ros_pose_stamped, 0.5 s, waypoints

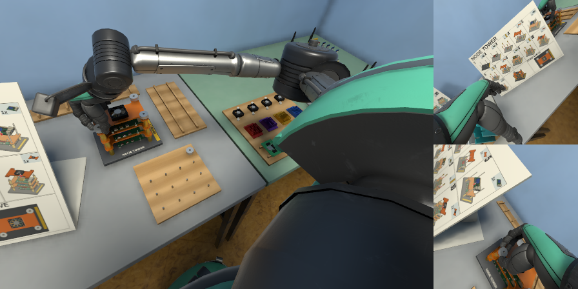R 506 -126 119, 1 0 -100, 97 24 1, 16, tips 13 31 124, 24 62 125, 6 62 125, -10 41 59, -21 40 53. L 383 371 214, 0 0 -100, -88 48 0, 96, tips 15 12 123, 21 -106 124, 4 -106 125, -13 -107 122, -28 -104 102. Base. Head -46 46. Camera 111 -58 484, 39 -50 -78, -71 -70 9
right_pose: {position: {x: 0.5065, y: -0.1255, z: 0.1194}, orientation: {x: 0.618, y: 0.786, z: 0.005, w: 0.005}}
right_gripper: {position: 0.0158}
right_thumb: {thumb_x: 0.0133, thumb_y: 0.0312, thumb_z: 0.1242}
right_index: {index_x: 0.0236, index_y: 0.0618, index_z: 0.1249}
right_middle: {middle_x: 0.0058, middle_y: 0.0622, middle_z: 0.1246}
right_ring: {ring_x: -0.0099, ring_y: 0.0405, ring_z: 0.0589}
right_little: {little_x: -0.0213, little_y: 0.0401, little_z: 0.0527}
left_pose: {position: {x: 0.3827, y: 0.3711, z: 0.2136}, orientation: {x: 0.512, y: -0.859, z: -0.001, w: 0.001}}
left_gripper: {position: 0.0960}
left_thumb: {thumb_x: 0.0151, thumb_y: 0.0120, thumb_z: 0.1231}
left_index: {index_x: 0.0211, index_y: -0.1057, index_z: 0.1242}
left_middle: {middle_x: 0.0040, middle_y: -0.1062, middle_z: 0.1253}
left_ring: {ring_x: -0.0125, ring_y: -0.1069, ring_z: 0.1215}
left_little: {little_x: -0.0281, little_y: -0.1044, little_z: 0.1022}
base: {forward: 0.0000, left: 0.0000, turn_left: 0.000}
head: {pan: -0.799, tilt: 0.804}

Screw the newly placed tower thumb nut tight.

right_pose: {position: {x: 0.5077, y: -0.1236, z: 0.1197}, orientation: {x: 0.880, y: 0.475, z: 0.003, w: 0.010}}
right_gripper: {position: 0.0000}
right_thumb: {thumb_x: 0.0166, thumb_y: 0.0431, thumb_z: 0.1210}
right_index: {index_x: 0.0226, index_y: 0.0587, index_z: 0.1239}
right_middle: {middle_x: 0.0058, middle_y: 0.0586, middle_z: 0.1234}
right_ring: {ring_x: -0.0099, ring_y: 0.0423, ring_z: 0.0561}
right_little: {little_x: -0.0213, little_y: 0.0409, little_z: 0.0520}
left_pose: {position: {x: 0.3832, y: 0.3715, z: 0.2132}, orientation: {x: 0.512, y: -0.859, z: -0.001, w: 0.001}}
